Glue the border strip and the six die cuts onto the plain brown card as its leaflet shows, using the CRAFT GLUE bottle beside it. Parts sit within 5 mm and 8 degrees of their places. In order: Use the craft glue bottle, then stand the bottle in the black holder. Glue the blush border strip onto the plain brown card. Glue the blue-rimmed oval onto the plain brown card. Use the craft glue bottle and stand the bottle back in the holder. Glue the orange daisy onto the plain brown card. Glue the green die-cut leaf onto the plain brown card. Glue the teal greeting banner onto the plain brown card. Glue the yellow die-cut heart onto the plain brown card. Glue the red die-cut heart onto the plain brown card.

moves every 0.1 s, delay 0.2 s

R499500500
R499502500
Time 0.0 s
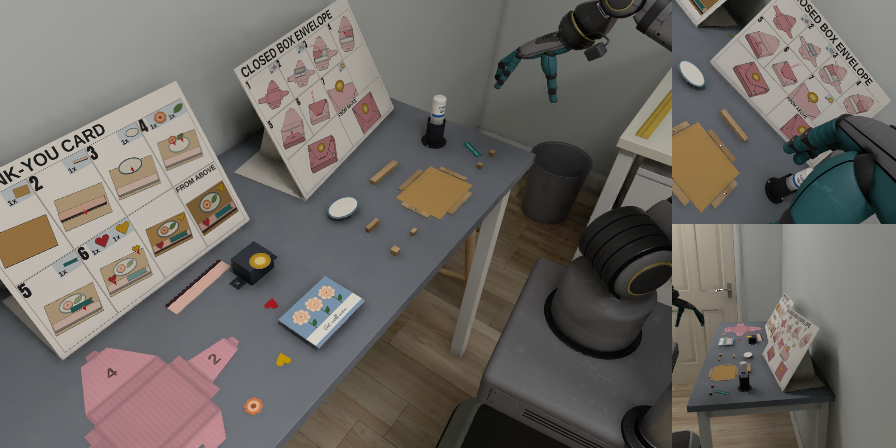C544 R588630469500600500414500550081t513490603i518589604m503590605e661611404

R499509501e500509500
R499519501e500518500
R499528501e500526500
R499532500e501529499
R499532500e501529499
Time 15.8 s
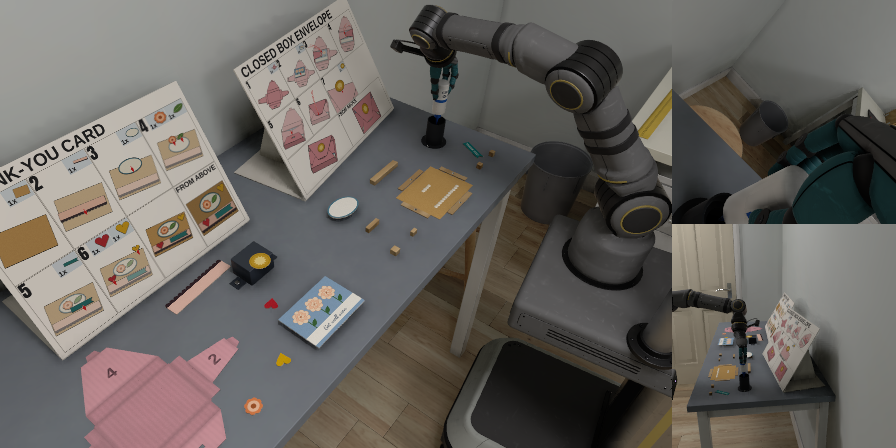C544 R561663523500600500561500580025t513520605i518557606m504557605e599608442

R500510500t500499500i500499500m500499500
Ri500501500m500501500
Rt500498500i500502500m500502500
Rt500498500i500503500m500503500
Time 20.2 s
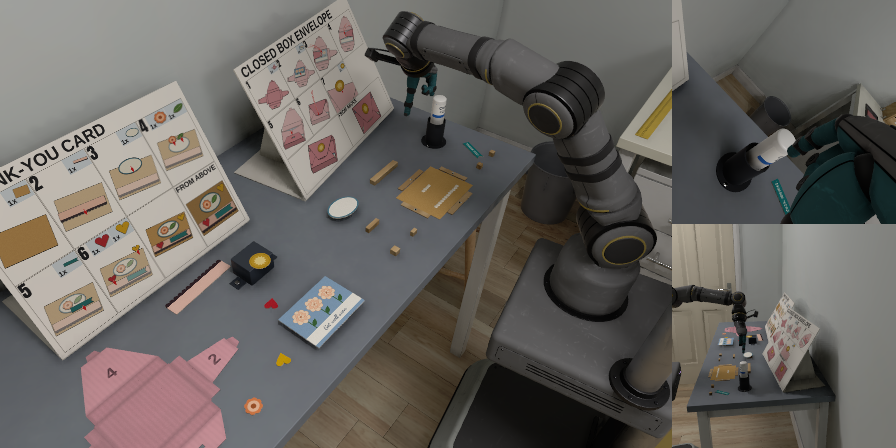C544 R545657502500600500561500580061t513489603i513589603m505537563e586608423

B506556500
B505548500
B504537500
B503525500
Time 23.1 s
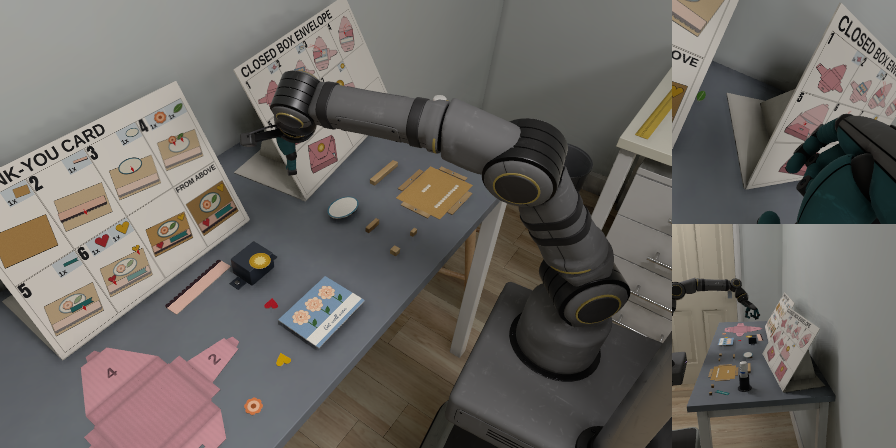C544 R480651438500600500475500597023t513515590i514563591m505537562e563608385

R448547460500469501500
R451552463500471501500
R456557467499474501500
R461558471499477501500
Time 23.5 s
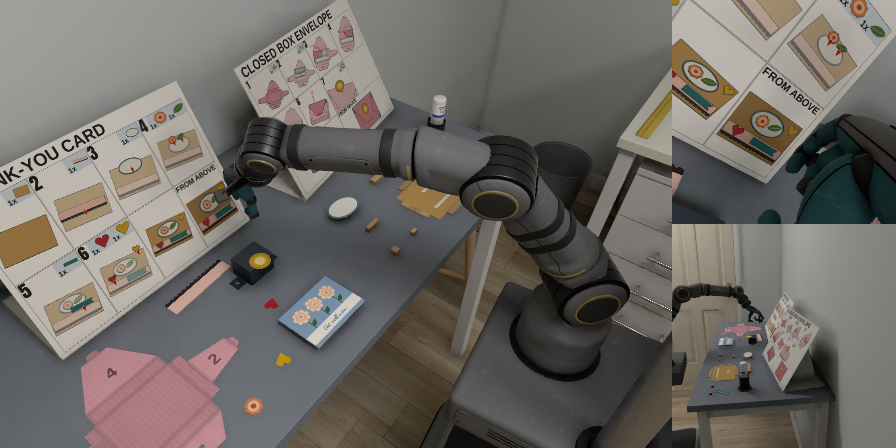C544 R462664422501600500441500580021t513516590i514563591m505537562e555613384

R469551477499482501500
R476540483499486501500
R486525491
R494513497500496501500
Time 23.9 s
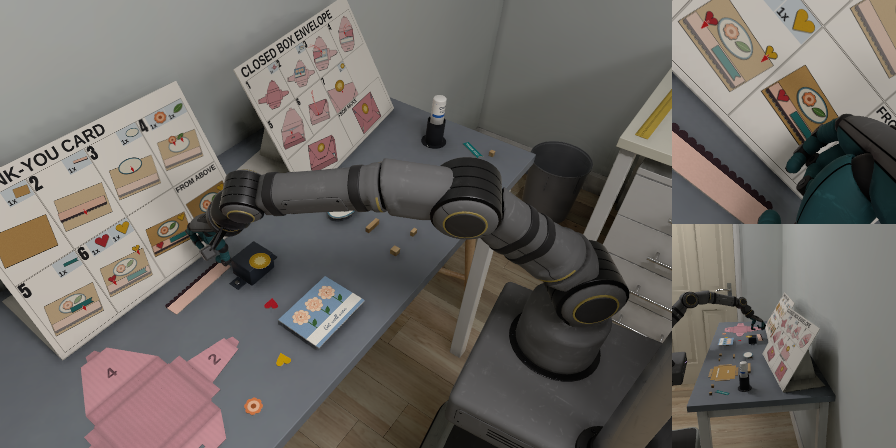C544 R448682411501600500420500561022t513516590i514563591m505537562e547622385

hold
hold
R500499501
hold
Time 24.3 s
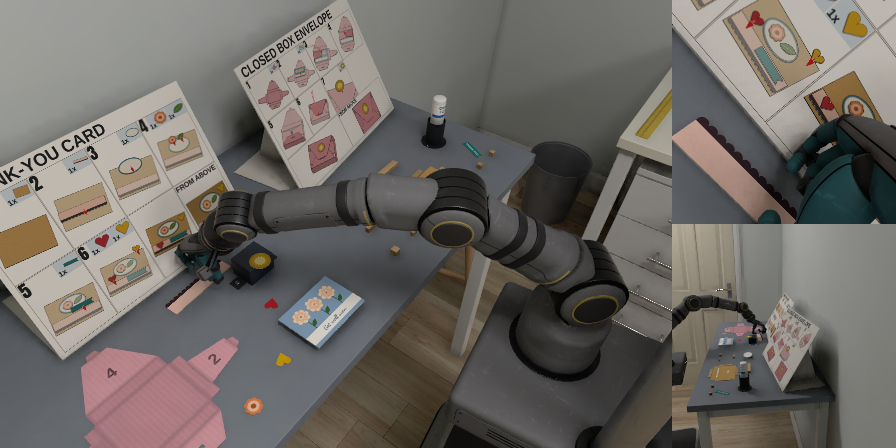C544 R444689408500600500416500555022t513516590i514563591m505537562e544626385

hold
R496509498
R491517496500501500500
R491519496
R495514498
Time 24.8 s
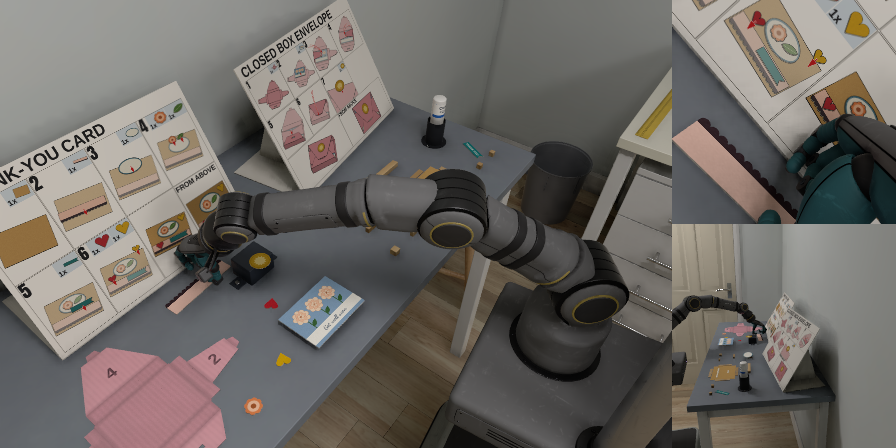C544 R444690408500600500416500555022t513516590i514563591m505537562e544626385

R499508500
R500506501
R500504501
hold
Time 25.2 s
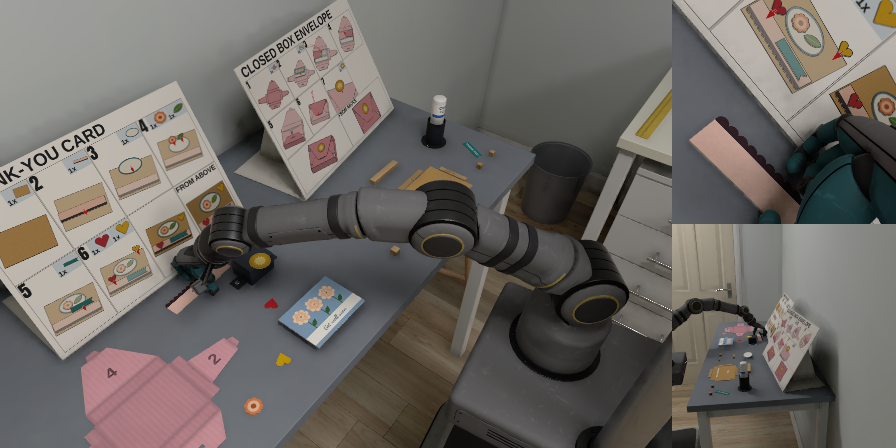C544 R442695407500600500417500555022t513516590i514563591m505537562e541631384

Ri500501501
Rt501503500i500498501
Rt501505500i500496501
Ri500495500
Ri501495500
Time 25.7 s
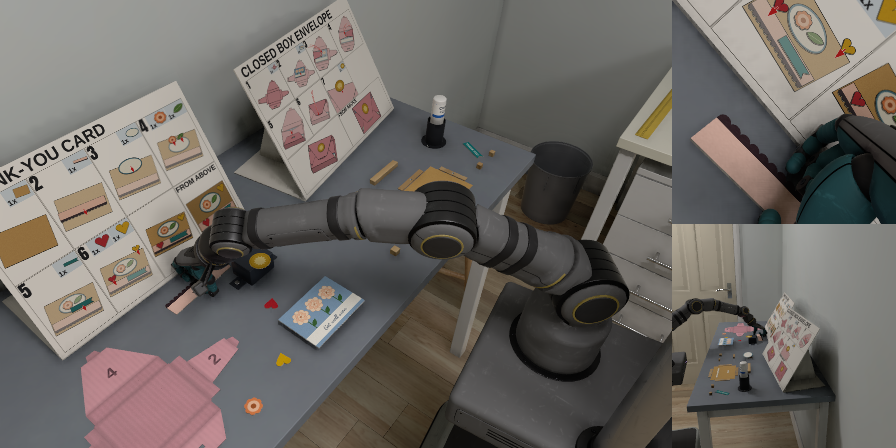C544 R442696407500600500417499555020t513517590i514562591m505537562e541631384

Rt500499500i500499500
Rt500502499i501496499m500500499
Rt500507498i501492497m500500497
Rt500508497i501492497
Rt501510497i502490497m500500497
Rt501511496i502489496m500500497
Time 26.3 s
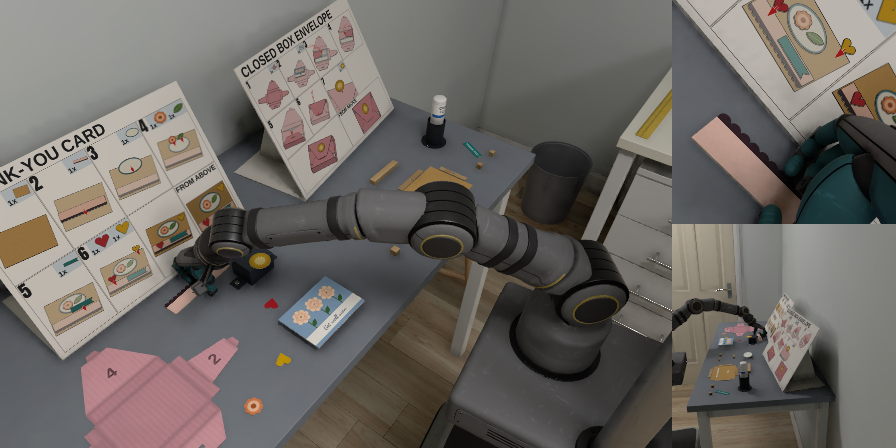C544 R442696407500600500417500555017t514519590i514559591m505537561e541631384

Ri502488496
Rt501512496m500500497
hold
hold
R501496501m500500498
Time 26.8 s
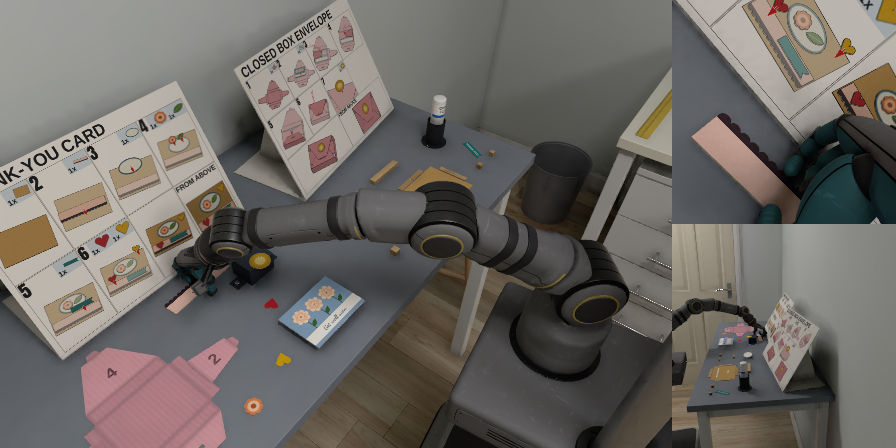C544 R442696407500600500417500555016t514519591i514559591m505537557e541631384

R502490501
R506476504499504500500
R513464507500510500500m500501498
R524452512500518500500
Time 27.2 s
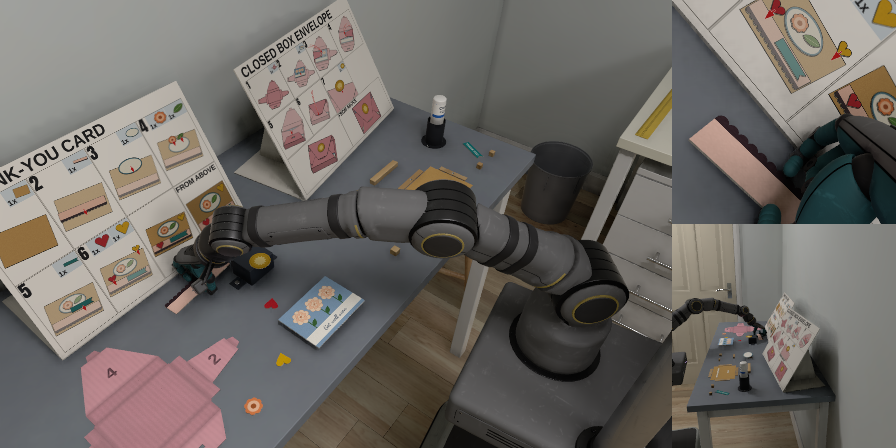C544 R442694407500600500417500555016t514519591i514559592m505537554e541630384

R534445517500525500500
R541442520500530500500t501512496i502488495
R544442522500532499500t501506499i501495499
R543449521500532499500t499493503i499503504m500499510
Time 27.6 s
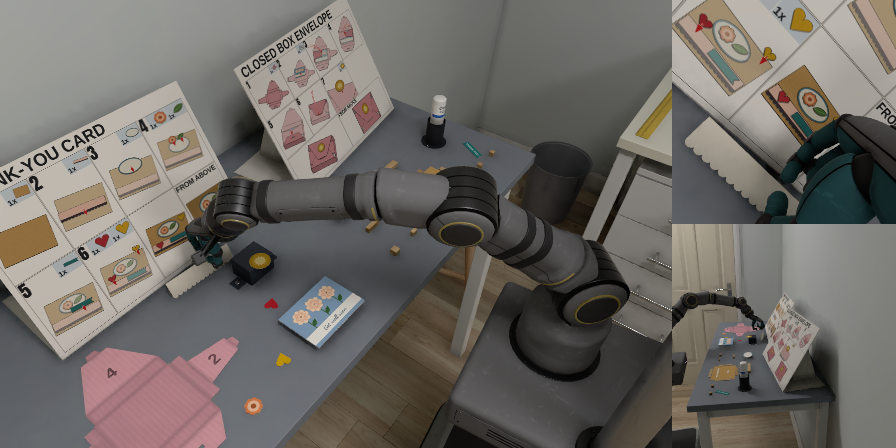C544 R450678411499600500430500572002t515529587i516548588m505538552e546623382

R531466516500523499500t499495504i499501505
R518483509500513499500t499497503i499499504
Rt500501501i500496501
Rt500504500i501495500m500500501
